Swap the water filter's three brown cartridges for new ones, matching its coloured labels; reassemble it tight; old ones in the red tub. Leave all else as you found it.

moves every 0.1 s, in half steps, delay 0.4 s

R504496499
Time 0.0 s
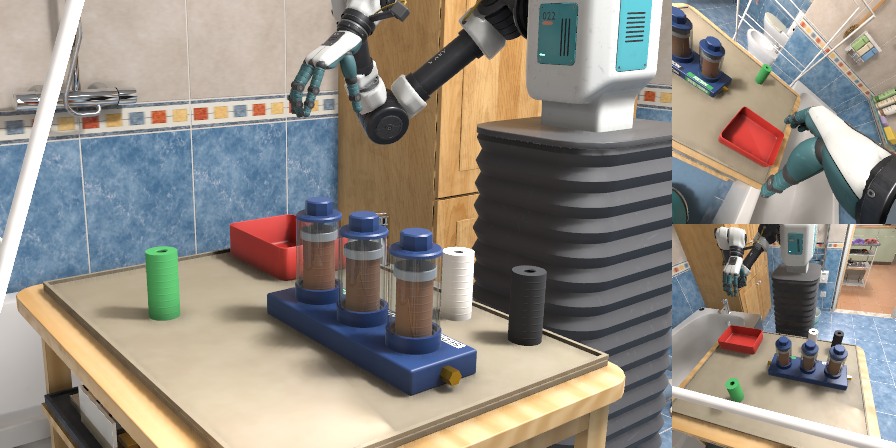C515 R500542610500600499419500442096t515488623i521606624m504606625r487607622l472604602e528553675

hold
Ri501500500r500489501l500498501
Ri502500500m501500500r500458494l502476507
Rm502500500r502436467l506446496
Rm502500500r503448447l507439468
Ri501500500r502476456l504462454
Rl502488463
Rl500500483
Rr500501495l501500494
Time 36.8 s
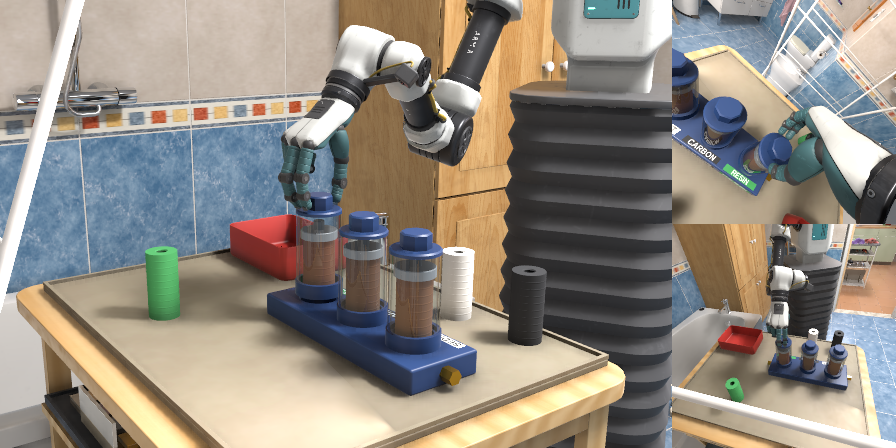C515 R496564525501600499415500447048t515515625i524578625m506579626r490540566l479539559e556553596

R504496499502570500500t500498500i500496500m500495500l500500501
R502496500502540500500t502510498i500496499m500495499r500499500l501500500
Rt505533489i498486496m500486494r500500497l500500497
R504496501502504500500t506547479i497480494m499480491l501500497
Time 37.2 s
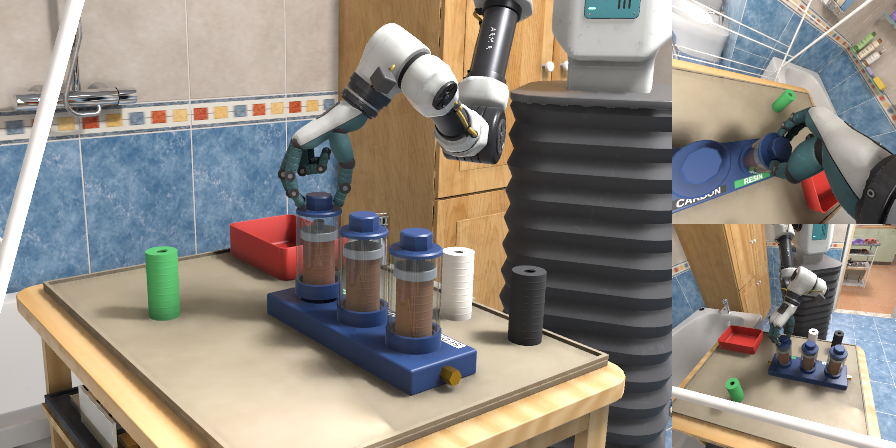C515 R496564525500600499402500521033t514523624i524571625m506571625r490540565l479539559e562547580

Rt505540483i498484495m499483492r500500497
Rt505540483i498481495m499481492r500500497l501501497
R503496503500492500500t506544479i497478493m500478490
R503496503500474500500t505542481i497479494m500478491r500500497
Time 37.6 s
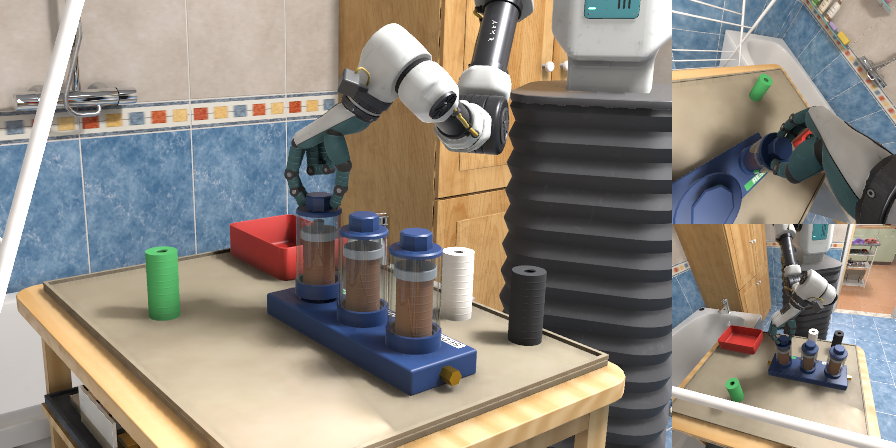C515 R496564525500600499411500545031t514523624i524569625m506570625r490540565l479539559e561544577

R503496503500448500500t504536486i498483495m500482493r500500497l500500498
R502496501500418500500t502528490i498487496m499486495l500500498
R502496501500394500500t501520495i498492498m499490497r500501497l500500498
R502494501500384500500t501514497i498495499m499493498r500501497l500501498
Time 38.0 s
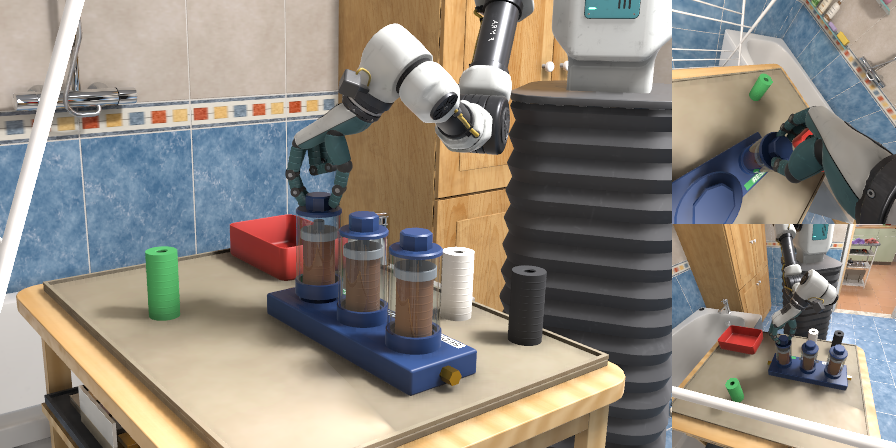C515 R497564525500600499410500543030t515525624i524569625m506570625r490540561l479540555e561545577

R500494502500384500500t500512497i499495499m500494498
R502496501500384500500t500514497r500501499l500501499
R502494501498386500500t500523494i499490498m500490497r499502500
R502494500498386500500t501534488i498484496m500484494
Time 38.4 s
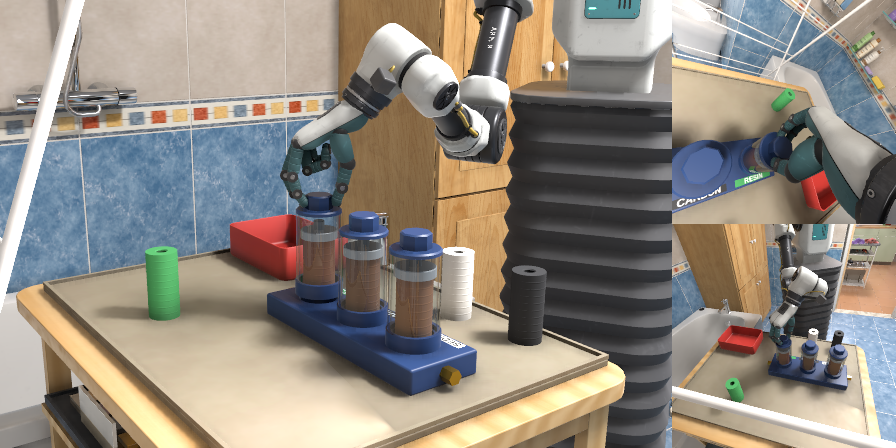C515 R497564525500600500401500484031t515524624i524570625m506570625r490541558l479540553e559552591

R504494499500388500500t503542481i498480493m499480491
R504494499500386498500t502541482i498481494
R502494500500384498500t502539484i498481494m500480492r500501499
R502494500500382498500t502537485i498482495m501481493
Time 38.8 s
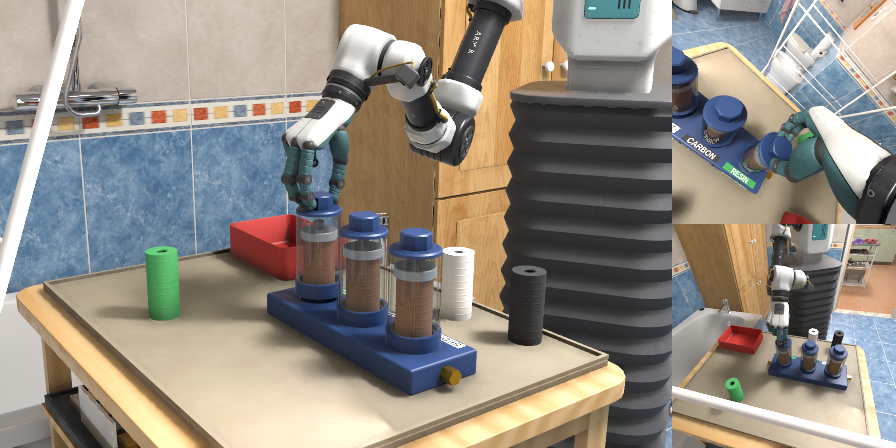C515 R496564525500600500434500425031t516523624i524570625m506570625r490542556l478541551e548552605

R502494500500384498500t501532488i498485496m500484494
R504494499500382498500t501525493i498489498m499487496l500501499
R503494497498388499500t501518495i498492498m499490497
R503494497500408498500t500514497i499495499m500492498
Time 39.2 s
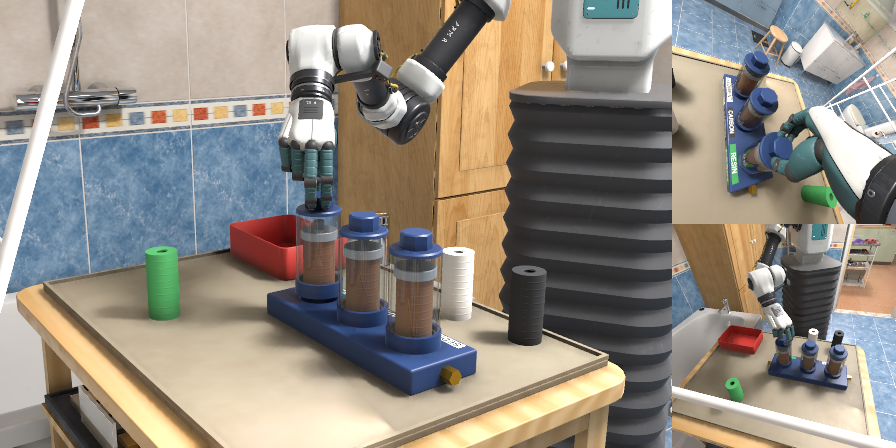C515 R496564525500600501517501401030t515525624i524569625m506570625r490543556l478541551e527540612

R504494499500436498500t499511497i499496499m500494498
R506492499500466500500t498510498i499497499m500495498
R504490499t499516496i499494499m500493498l500499501
R504488499t500525493i499490498m500489496r500499501
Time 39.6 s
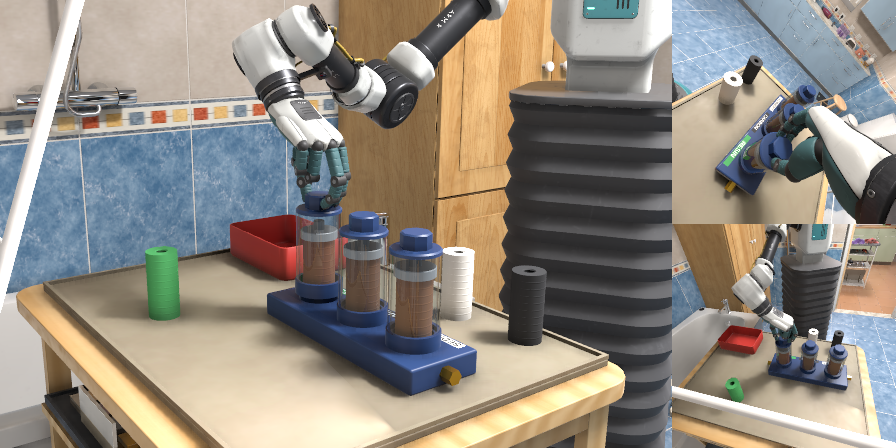C515 R496564525499600500576501435031t515524625i524569625m506570625r490543556l478542551e524533598

R504486499t501535488i498485496m500484494
Rt501533488l501500500
R506486499t501530490i498487496m500485494r500501499
Rt500526492i498489497m500487495
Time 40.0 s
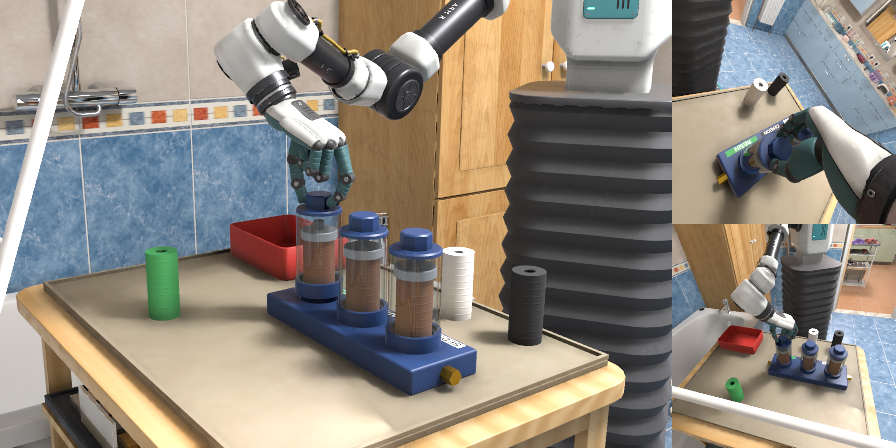C515 R496563525500600500592500460032t515522625i524569625m506570625r490543556l478542551e525529589

Rt499522494i498491498m500489496
Rt499516496i499494499m500492498
R504490499t498512497i499496499m500494498
R504496499t498509498i499498499m500495498
R504498499500502500500t499505499i500499499m500498499
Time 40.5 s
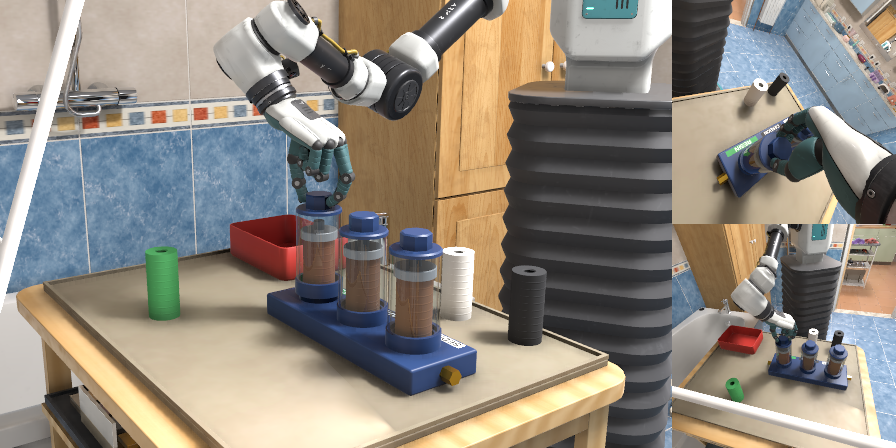C515 R496563525500600501592500460031t515523625i524568625m507569625r490543556l478541551e525529589

R504498499500506500500t500501500i500500501m500501500
R504498499500518500500t500499500i500502500m500503500
R504498499500534500500t500501500i500501500m500501500r500499502l500499502
R502500501500558500500t501518496i499493498m499492498r500497509l501498507
R502500501500580500500t502528493i498487497m499487496r500498505l501499505
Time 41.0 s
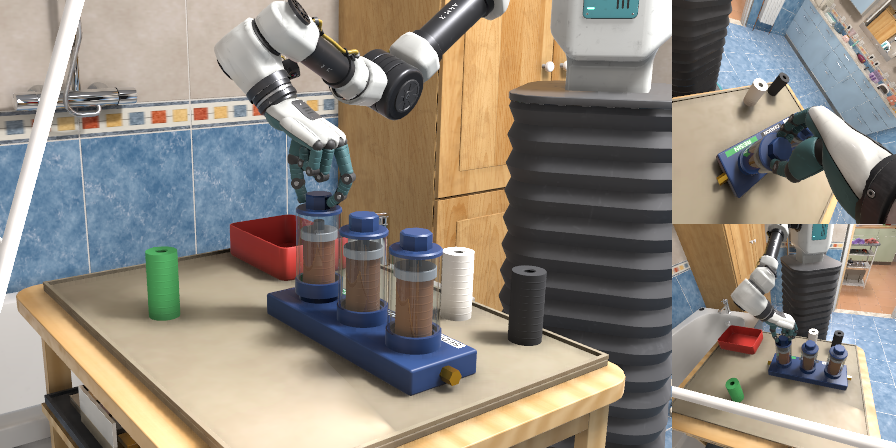C515 R496563525500600500592500460033t515521625i524569625m507570625r490543556l478541551e525529589

R505498503500582500500t504531490i498485496m499486495r500500501l501500500
R504496501500566500500t505533488i497483495m500485494r500500497
R504496501500538500500t505533488m500484494r500500497
Rt506533488r500501497l500501498
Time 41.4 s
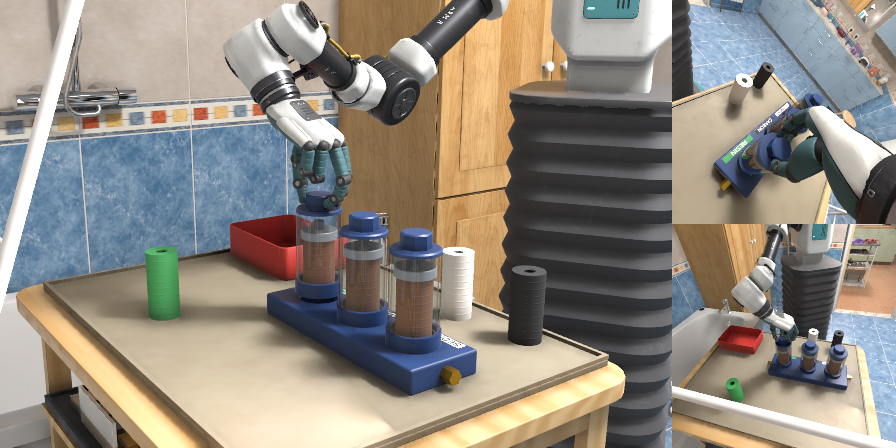C515 R496564525500600501576500435032t514522625i524570625m506569625r490541561l479540555e524532596

R504496501500488500500t506532489r500501497
R504496501500466500500t506530490i498485496m499486495l500501498
R504496501500440500500t504523493i499488497m499489496r500501498
R504494501500418500500t503518495i499491498m500492497
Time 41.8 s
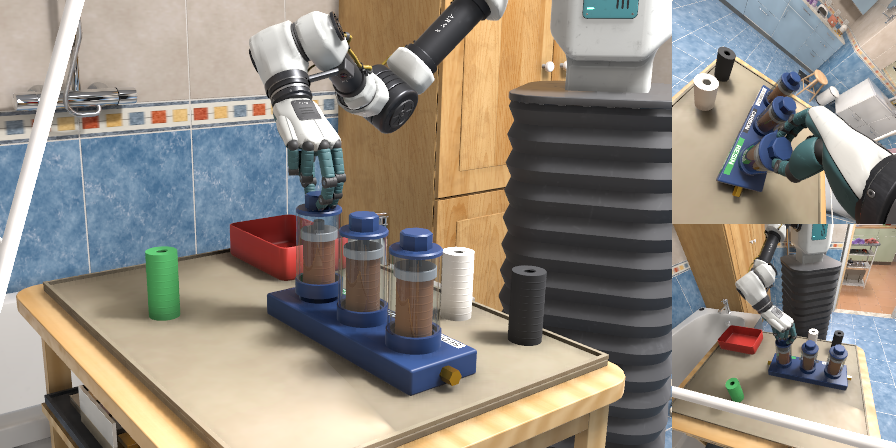C515 R496564525500600501545500411030t513524624i524569625m506569625r490541559l479540553e525538609

R504494501500416500500t501515497i499493499m501494498
R506494500500432500500t501511498i499495499m501496499
R506492500500458500500t500511498i499494499
R505490503t500514497i499493498m500495498
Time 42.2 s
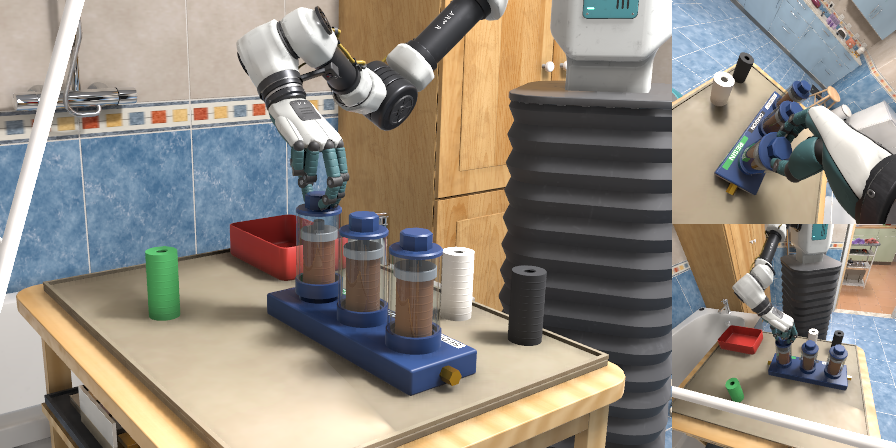C515 R496564525500600500568500427030t515523625i524569625m505569625r490542556l478541551e524535603

R503488503t500519496i499491498m500493498
R502486501t500521495
Rt501522494i499490497m500492497
R504486501t501520495i499491498
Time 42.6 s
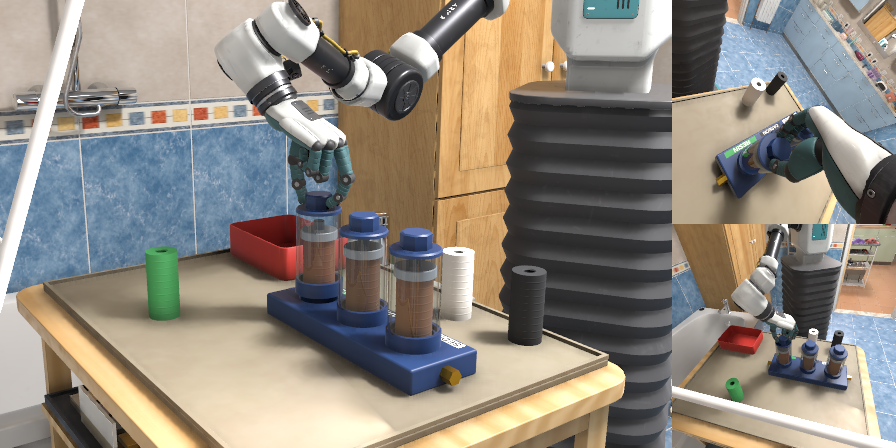C515 R497563525500600500591500459032t516522625i524569626m506569625r490543556l478541551e525530589

Rt500516496i499492498m500493497
Rt500514497i499494499m500494498
Rt500513497m500495498
R504490501t499511498i499495499m500496499
R504496501t499510498i499496499
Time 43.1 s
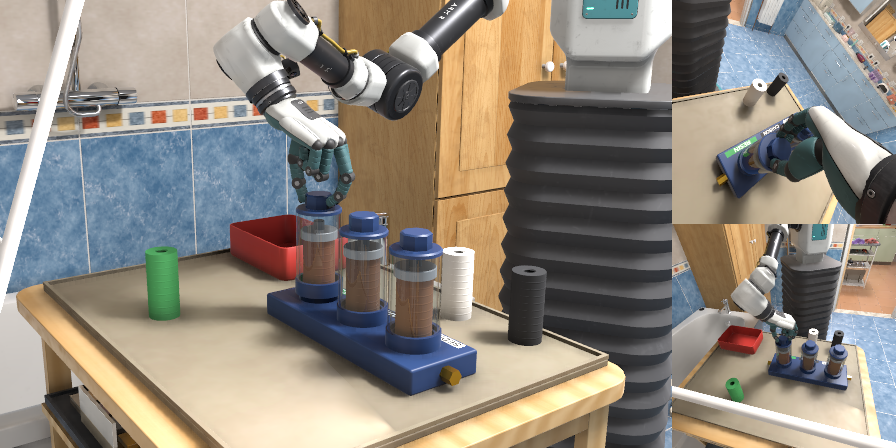C515 R496563525500600501591500460031t515523625i524568625m507569625r490543556l478541551e525529589

R504500501t499507499i499497499m500497499
R504500501500502500500t500502500i500499500m500499500
R502500501500508500500t500499500i500501500m500501500
R502500501500524500500t500497500i500504500m500504500
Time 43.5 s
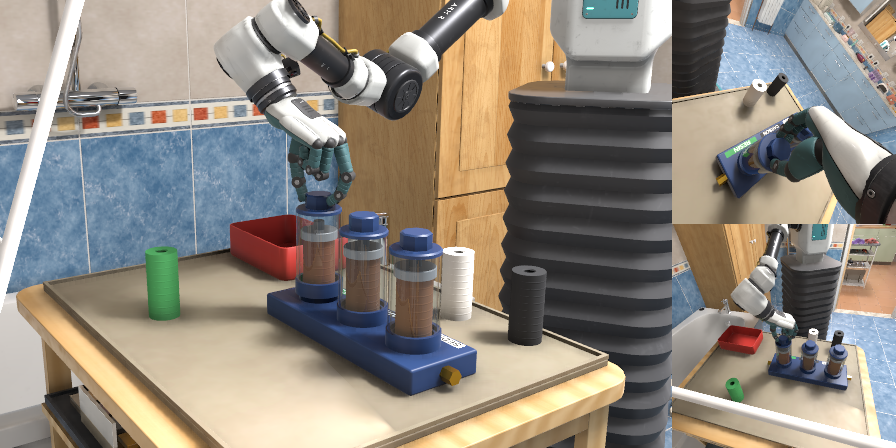C515 R497563525500600500591500460032t515522625i524569626m507569626r490543556l478541551e525529589

R502502501500546500500t500507499i499498500m500498500r500498510l501498509
R502500501500570500500t501513498i499494499m500494499r500498509l501498508
R503498503500584500500t502524494i499488497m499489496r500499505l500499504
R505498503500574500500t505535487i498482494m499483493r500501498l500500498
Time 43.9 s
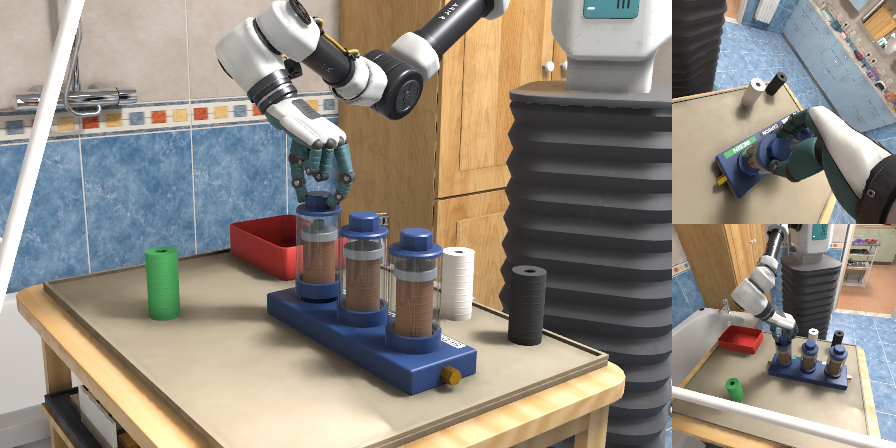C515 R497563525500600500590500456034t515520625i524569626m507570626r490543556l478541551e525530589

R505496503500552500500t505528491i498486496m499487495r500500498l500500498
R504496501500526500500t503507499i499497499m500497499r500500501l500500501
R504494501500502500500t502499501i500500501m501500501
R504494501500478500500
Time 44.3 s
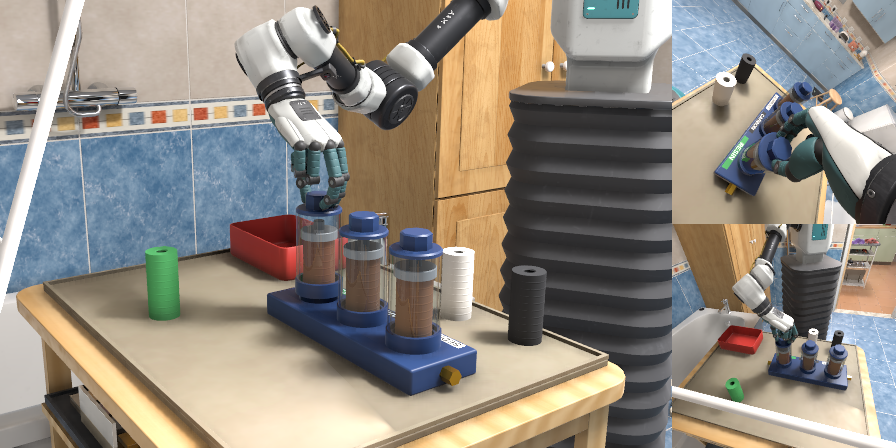C515 R496564525500600500559500419030t512523625i524568625m506569625r490541564l479540558e524535603

R504496501500456500500
R504496501500428500500
R504496501500414500500i499499499
R502496501500424500500m500498499
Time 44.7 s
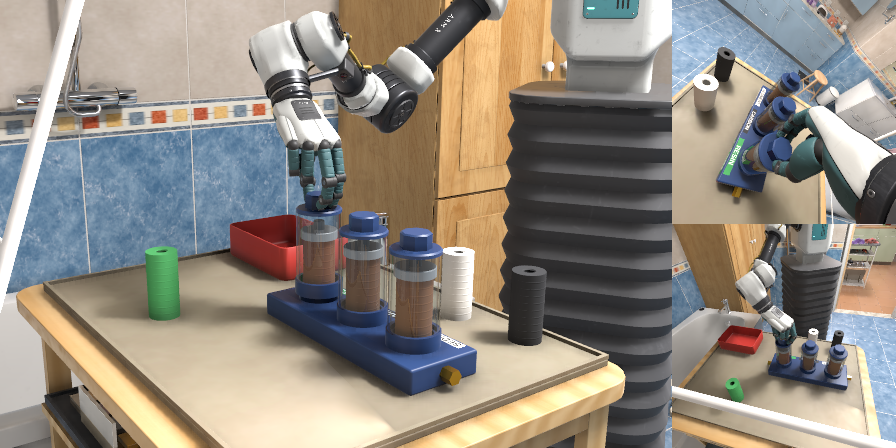C515 R496564525501600500550500413034t512521625i524570626m507570626r490541564l478540558e524537607

R502494501500446500500t500503499i499498499
R502492501500472502500t499504499
R502490501500490502500t498504499
R502488501t498505499m499498499
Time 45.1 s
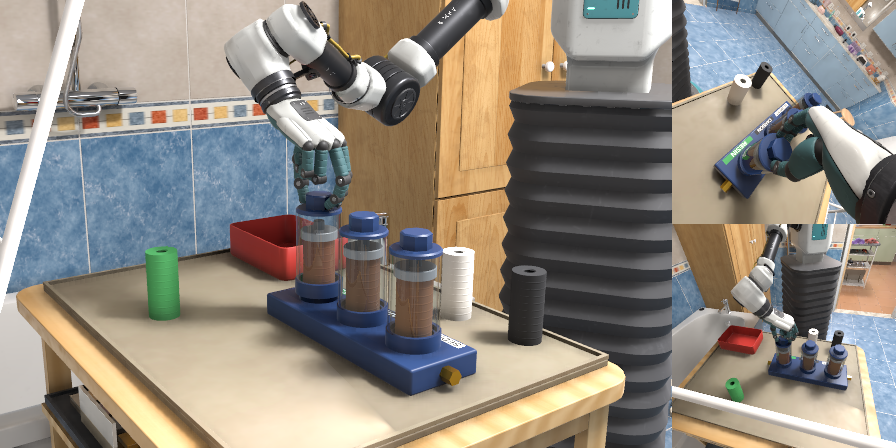C515 R497564525501600500583500444034t514520625i524569626m507570626r490541564l478540558e524533596

R502486501i500498500
Rt498505499
Rt498506499
hold
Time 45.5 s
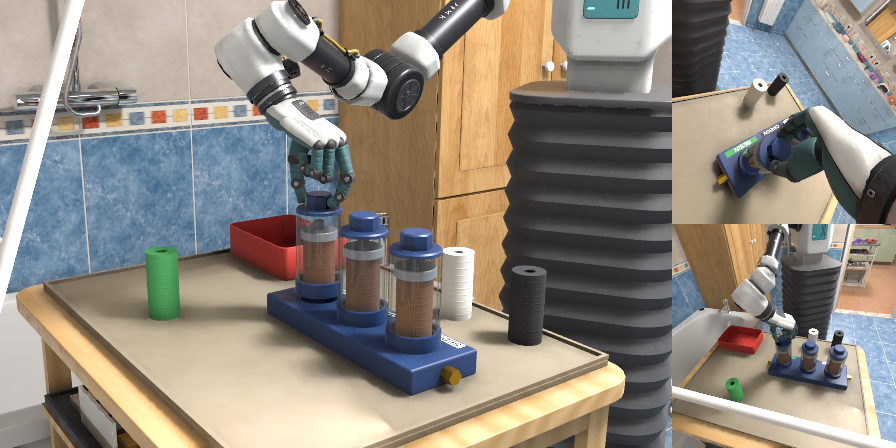C515 R497563525500600501592500460034t514520625i524569626m507570626r490541564l478540558e525529589

Rt498506499
Ri500497499m501498500
R504498499t498507499m501497500
R504504499t498505499i500499499m501499500
R504504501t498496499i500510499m500509499r500499501l501500501
R504504501500504500500t499496498i500511499m500511498
R504502501500516500500t500495499i500510500m499510499r500500502
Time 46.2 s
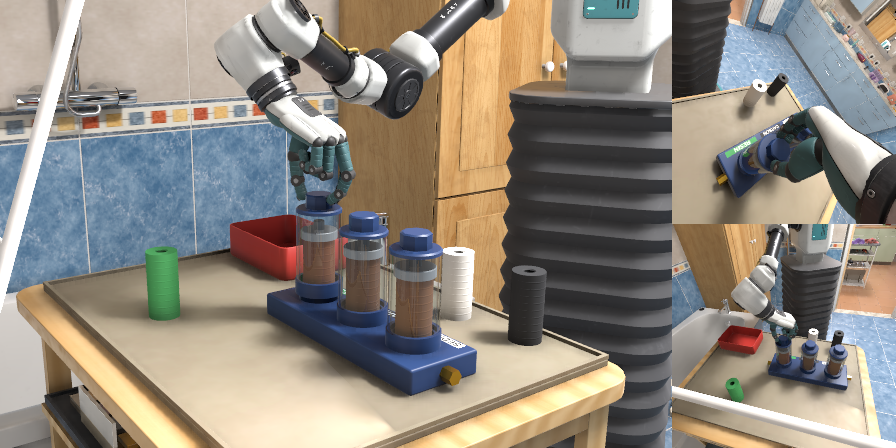C515 R496562525500600501592500460033t513521625i524569626m507570626r490541564l478540558e525529588

R502500501500534500500t502501499i499500500m499500500l500500501
R501498504500558500500t502506501i500489501m499489501r500500501
R503498503498580500500t502506501
R503496503498582500500i500495500m500495500
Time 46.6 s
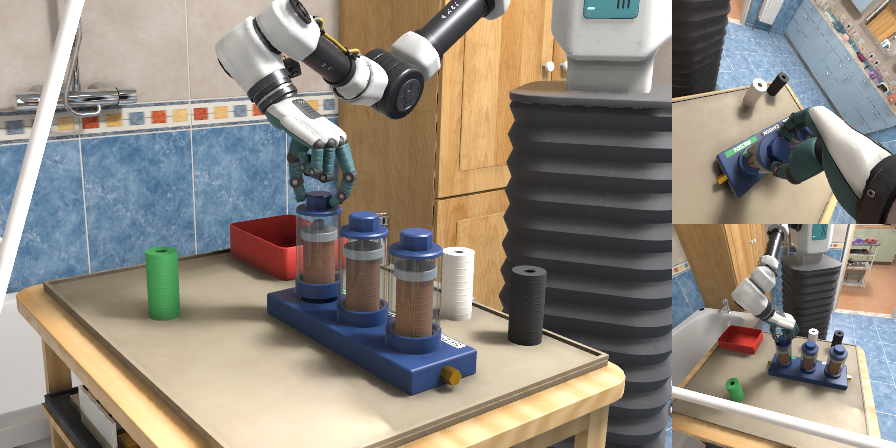C515 R497563525500600501591500458045t512518624i524578625m507578625r490540565l479540559e525530590

R504496501498566500500t501500500i500499499
R504496499500538500500t503522494i498490497m500490496r500500498l500500499
Rt505541483i497480493m499479491r500500497l500500497
R504496499500488500500t505541483i497480494
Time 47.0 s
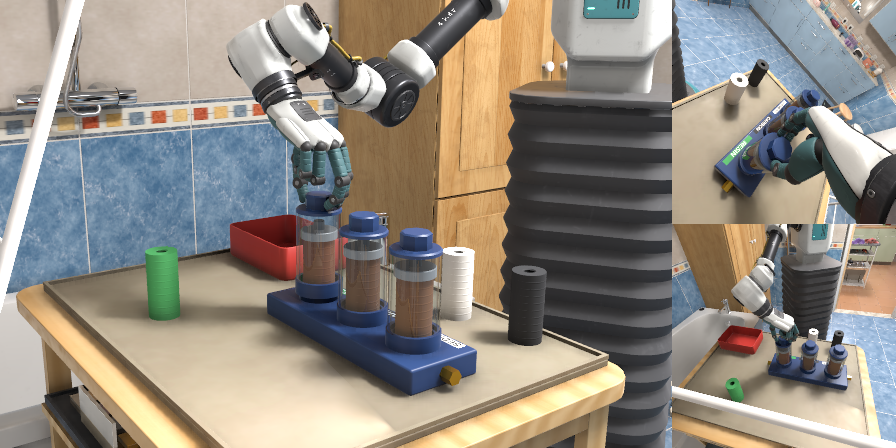C515 R496564525500600501570501429035t514521624i524571626m506571626r490540566l479539560e524534600

R504494499500466500500t505539484r500500497
R501494498500442500500t505542481i498479493m500479491r500500497l501501498
R501494498500418500500t505543479i498478492l501501498
R504494499500416500500t504539483i498480493m501481492r499500497l501501498
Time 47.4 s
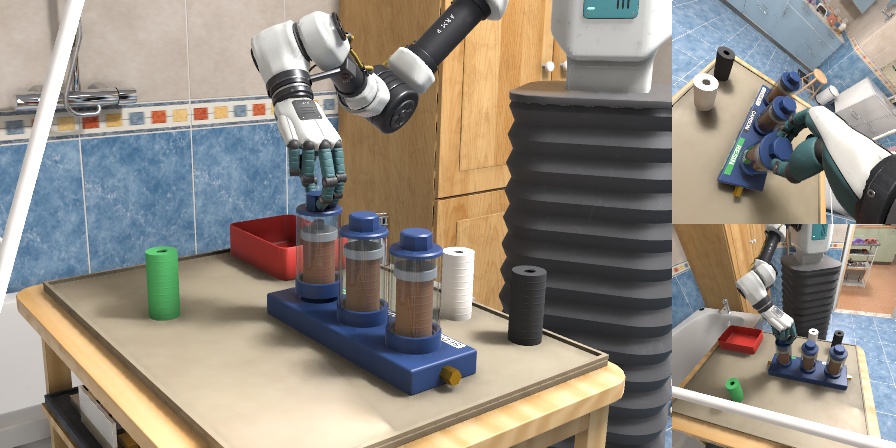C515 R497564525500600501545501411030t515523624i524568625m506569625r491540564l479540558e525538609

R504494499500434498500t502531489i498484496m501484494l500500498
R504494501500460500500t501525492i498488497m500487495r500501497l500500498
R505490503500482500500t500517496i498492498m499491497l500500498
R503488503t500508498i499496499m500495498r500501497l500500498
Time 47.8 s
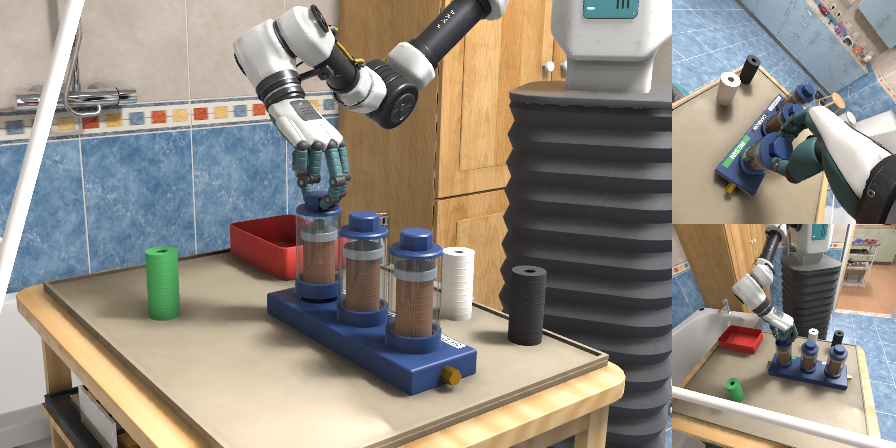C515 R496564525500600501574501432029t515524624i524568625m505569625r491540561l479540555e524534599

R500488502t501504499i499498499m500497499l500501498
R502490501m500496498r499501499
Rt501511498i499495499m500493498r499502500
Rt502523494i499489497m500488496r500501501l500500501
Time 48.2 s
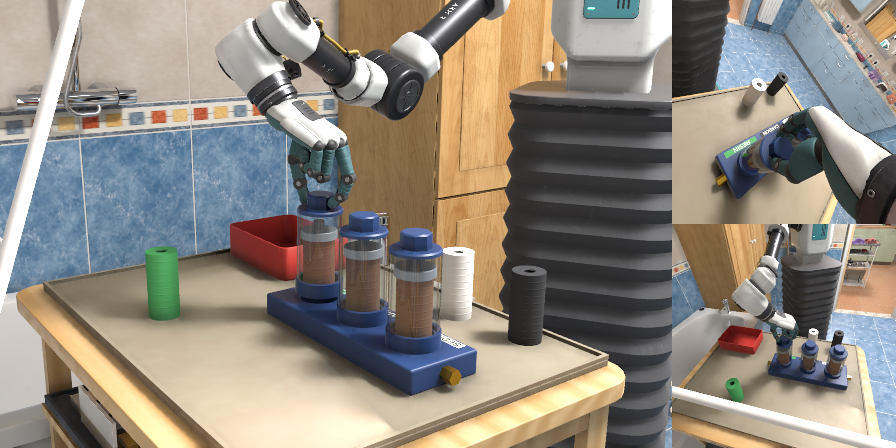C515 R497563525500600501592500460030t514524624i524568625m506570625r490541558l479541553e525529589

Rt504535487i498483495m500483493
Rt505543481i497479493m499478491
R502494501t506545478i497477491m499476489r500501499l500500499
hold
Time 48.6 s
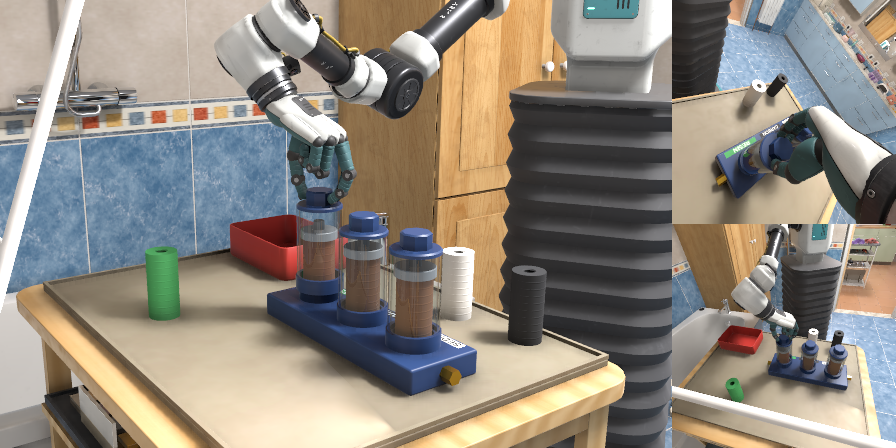C515 R497562525500600501592500460032t514522624i524568625m506570625r490542556l478542551e525529588

R502492501t505541482i497479493m499478490
Rt504534487i496484495m499482493
R500494502t504526491i497488497m499486495
Rt504519495i498491498m500490497r500500499l500501499
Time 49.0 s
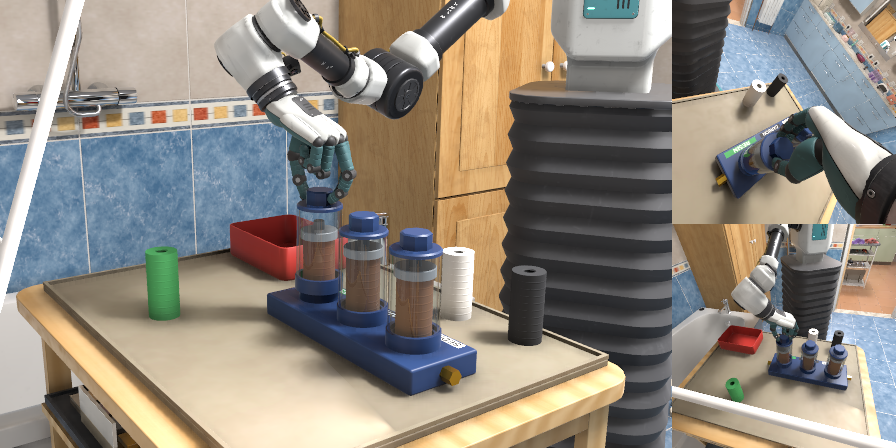C515 R497562525500600501592500460029t514525624i524567625m506570625r490542557l478541552e525529588

Rt503512498i499494499m500493498
Rt502508498i499496499m500495498
R505490503t501506499i499497499m500496499l501500500
R508476506500506500500t501511498i499495499m500493498
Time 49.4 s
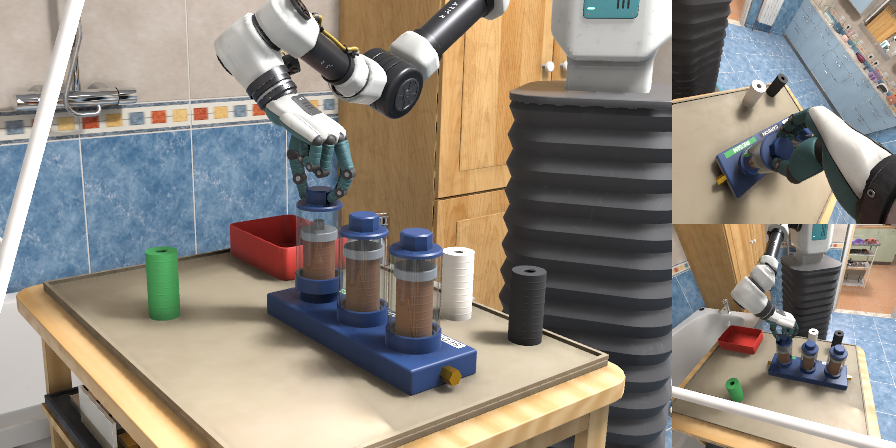C515 R496562525500600501591500460029t513524624i524568625m506570625r490543556l478541551e524529588

R508458508500514500500t502521494i498490497m500489496r500500501l501499501
R508438506500526500500t504535487i498483495m500483493
R505422503500536500500t504539484i498481494m499481492
R504412501498540500500t504539483i497479493m499478491
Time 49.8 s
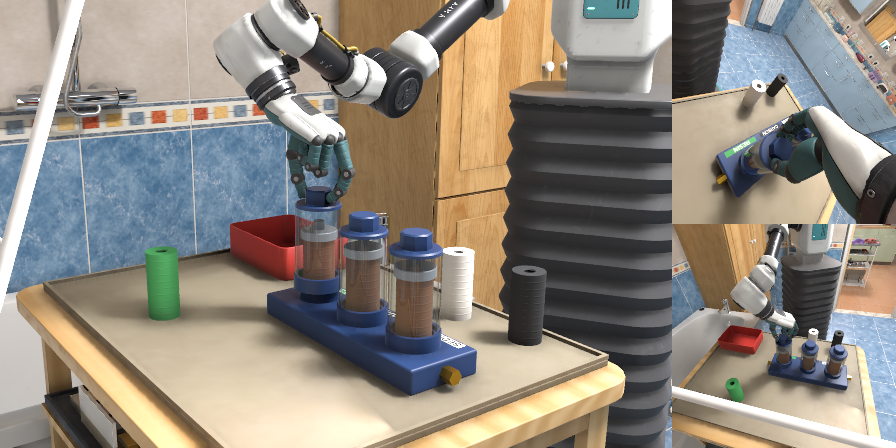C515 R496561525500600501591500459032t515522624i524568625m506570625r490543555l478542550e524529589

R504412499500540500500t504538484i497480493
R502416500500536500500t504534487i497482494m500480492
R506426500500532500500t503529491i498485496m500484495
R525448518500530500500t502522494i498489497m500488496r499500499
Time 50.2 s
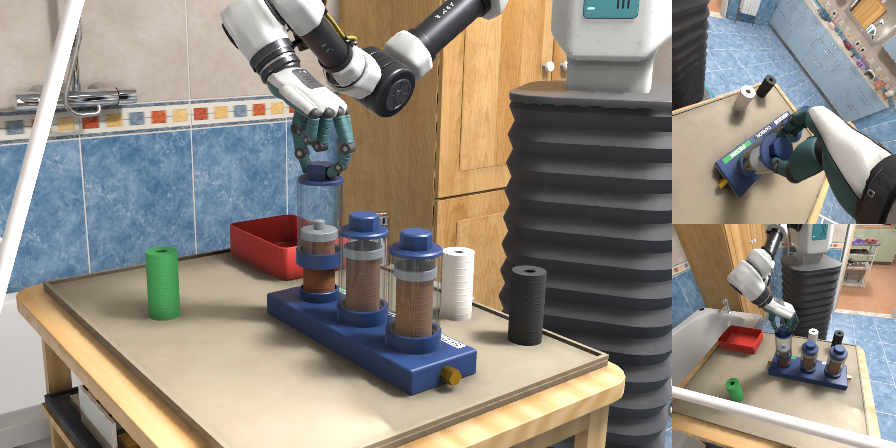C515 R497549526500600501582500442029t514525624i525567625m506570625r490543556l478541551e520528596

R549472537500530500500t502516496i498492498m500490497l500501500
R568500557500532500500t502512498i499494499m500493498
R580524562500532500500t501509498i499496499m500494498
R576554557500532498500t501509498i499497499
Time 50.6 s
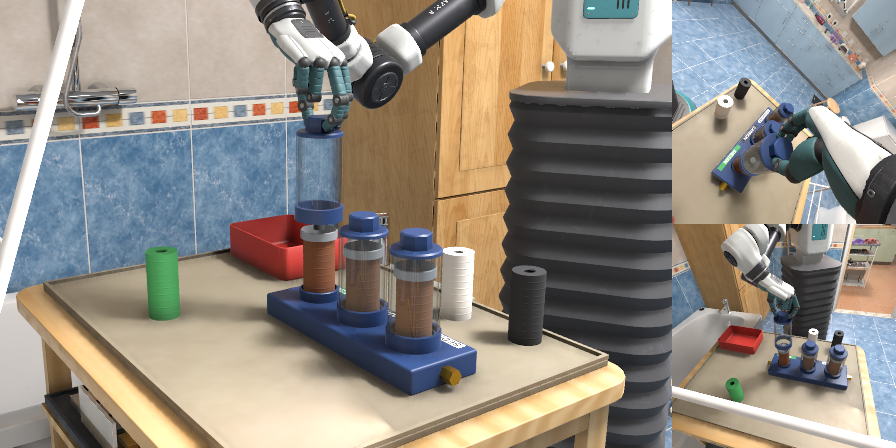C515 R497535526500600500567500426029t514524624i524567625m506570625r490543556l478541551e516525599

R562580542500528498500t501511498i499496499
R539600525500524498500t502517496i499493498m500491497
R521608511500518500500t503526492i498488496m500486495r500500501l501499500
R509606502500512500500t503530490i498486496m499484494
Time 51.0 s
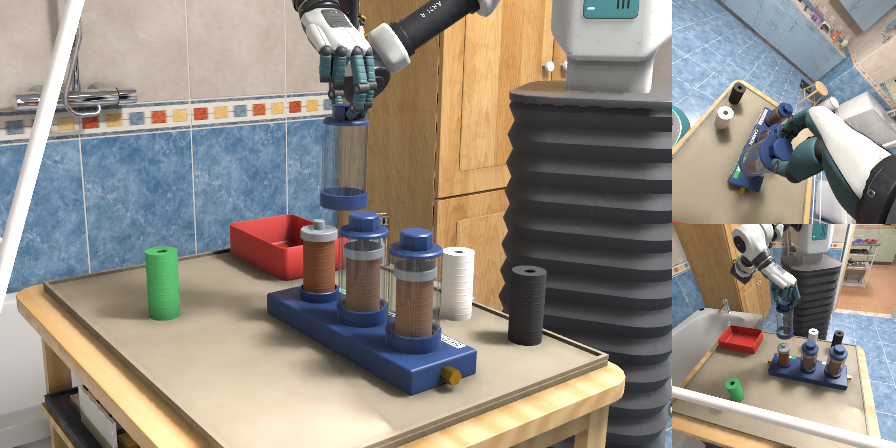C515 R511536537499600501547501412031t514522624i524567625m506570626r489543556l478542551e512524628

R504598499500508500500i498486496
R502580500r500500499
R502562500t502521494i498490497m500489496r500500499
R502540500t501506499i499497499m500497499r500500499
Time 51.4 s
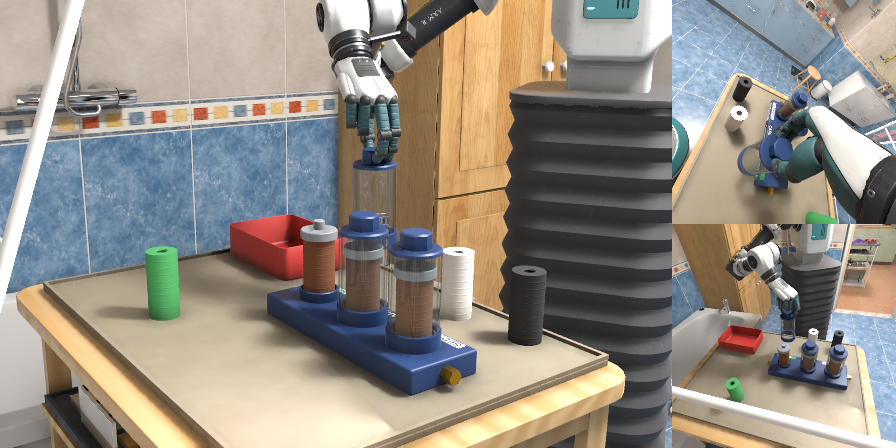C515 R518556542500600500533500405030t514523624i524567625m507569625r489543556l478542551e521533639

R502524500t500499500i500501500m500501500r500500501
R504510499t500497500i500503500m500503500
Rt500495500i500506500m500506500l500500501
R502498500t500495500i500508500m501506500r500499504l500499503
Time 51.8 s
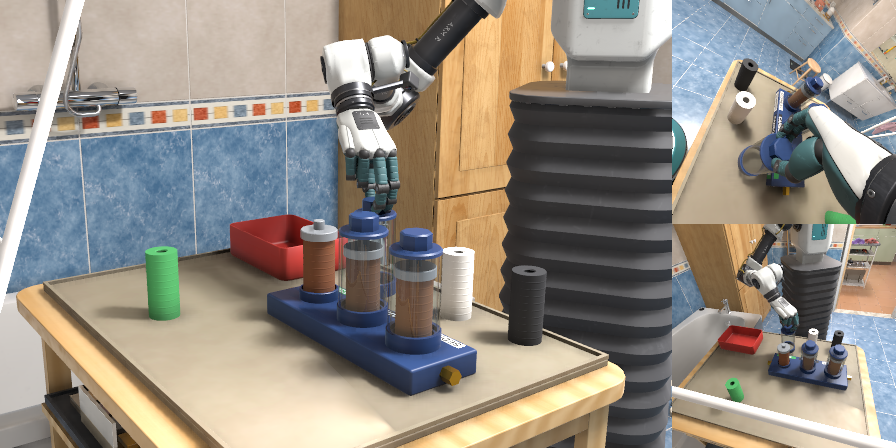C515 R518572542501600500530500405029t514523624i524567625m506569625r490543556l478541551e531542638

Ri500506500m501504500
Rt501499500m501501500r500500504l501498506
Rt501501500r500501504l500500504
Rr500500502l500500503
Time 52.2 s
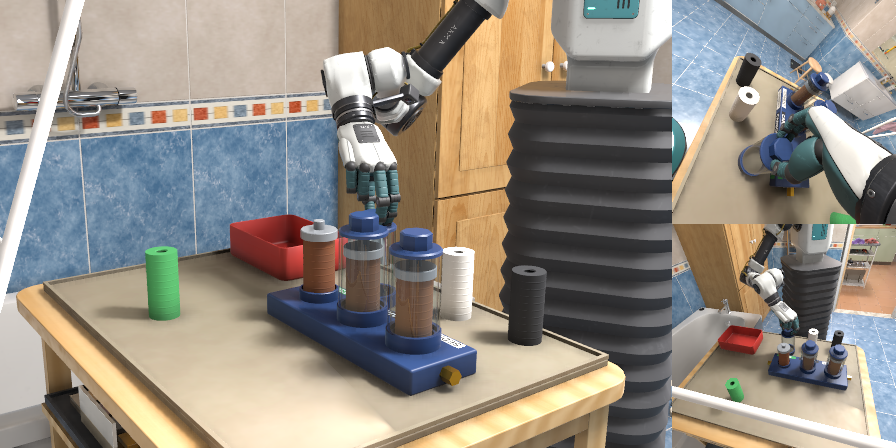C515 R518574542501600500530500405036t514520624i524570625m505573626r490543557l478541551e532543638

R501498496r500500502l500500502
Rl501499502
Rl501500501
Rr500499501l501500501
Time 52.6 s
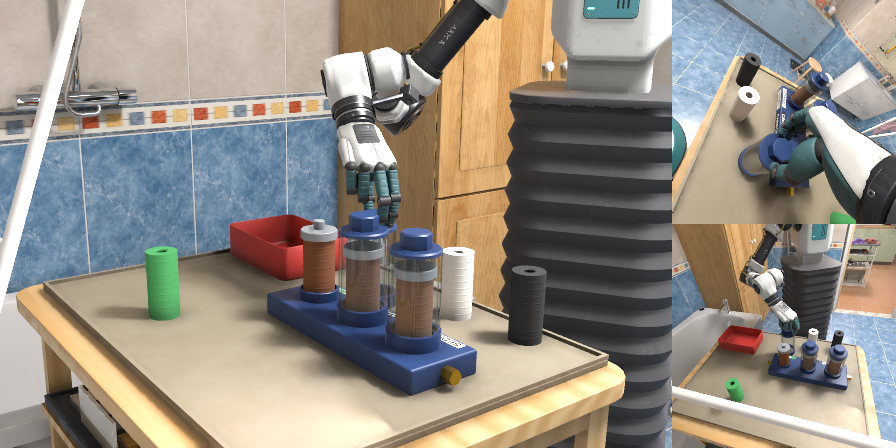C515 R518574542501600500530500405044t515517624i524576625m507576626r490542562l478539557e532543638

hold
Rt500498500i500501500m500501499r500499501
R502488500t500489500i500510500m500510499r500499501
R502472500500502500500m500510500
R497458495500506500500t500492500r500499501
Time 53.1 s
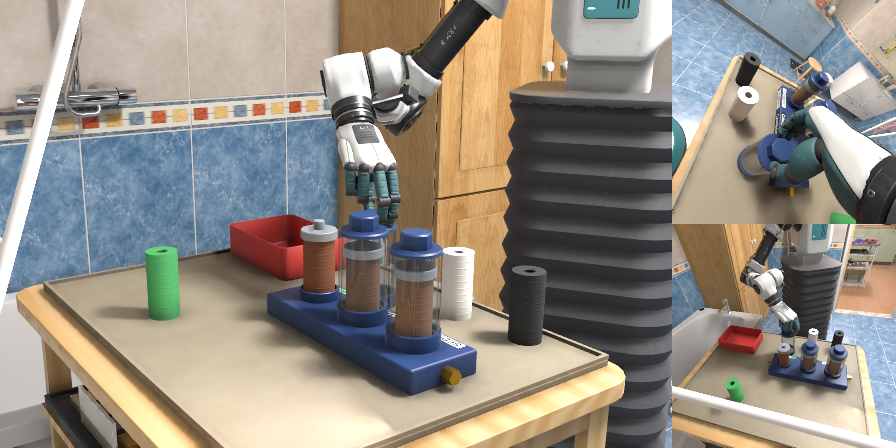C515 R518575541500600500530500405043t515518624i524576625m507576626r490542565l479539559e532543637

R489450490500512500500
R471458474500520500500
R447474456500528500500
R429492440500532500500
R424502437500532502500
